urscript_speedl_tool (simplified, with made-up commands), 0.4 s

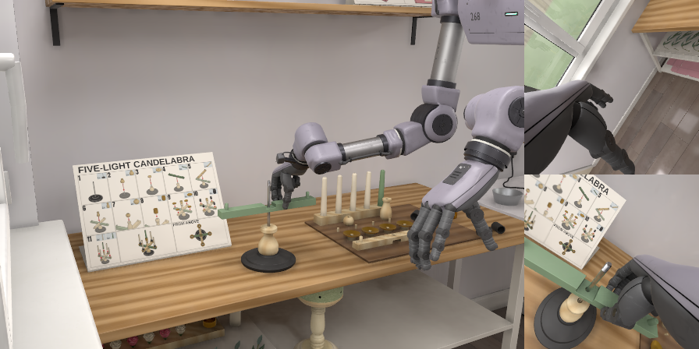R 56 447 1372, -6 100 -3, -43 0 90, 24, tips 14 26 124, 22 65 126, 5 66 125, -12 43 55, -28 40 51. L 295 315 731, 18 97 -14, 98 -16 13, 96, tips 15 12 123, 26 -105 124, 5 -106 125, -16 -106 122, -40 -102 103. Base. Camera 618, 0 26 97, 100 0 0

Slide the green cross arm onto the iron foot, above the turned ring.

right: speedl(in_tool([-0.007, 0.000, 0.100, 0.00, 0.00, 0.00]), a=5)
right: rq_move(231)
right: set_thumb([0.000, 0.000, 0.000])
right: set_index([0.000, 0.000, 0.000])
right: set_middle([0.000, 0.000, 0.000])
right: set_ring([0.000, 0.000, 0.000])
right: set_little([0.000, 0.000, 0.000])
left: speedl(in_tool([0.000, 0.000, 0.000, 0.00, 0.00, 0.00]), a=5)
left: rq_move(0)
left: set_thumb([0.000, 0.000, 0.000])
left: set_index([0.000, 0.000, 0.000])
left: set_middle([0.000, 0.000, 0.000])
left: set_ring([0.000, 0.000, 0.000])
left: set_little([0.000, 0.000, 0.000])
set_base([0.000, 0.000, 0.000])
